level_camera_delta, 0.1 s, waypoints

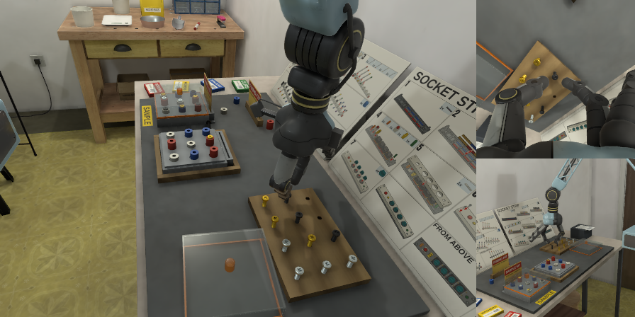R 135 397 440, 2 100 4, 57 -5 82, 24, tips 0 -25 176, 30 125 157, 0 22 178, -30 124 157. Camera 483, 5 61 79, 100 -7 0

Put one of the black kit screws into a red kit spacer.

R501515500500500500499t500500500i500500500m500500500r500500500
